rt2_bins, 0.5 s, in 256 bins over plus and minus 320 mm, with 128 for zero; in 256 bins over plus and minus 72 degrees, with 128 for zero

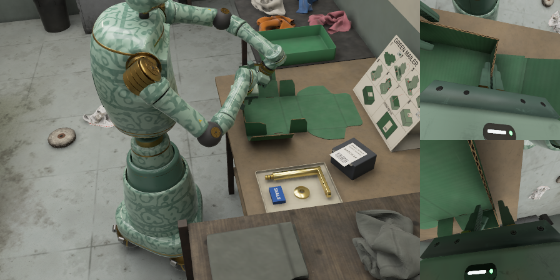R 423 41 72, -1 46 -89, -100 -1 1, 36. L 460 152 44, -53 -1 -85, -2 100 0, 2. Base. Camera 311 -1563 1282, -2 75 -66, 100 -3 -6

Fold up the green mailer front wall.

0 128 133 118 128 128 128 255 128 128 128 128 128 128 255 128 128 128
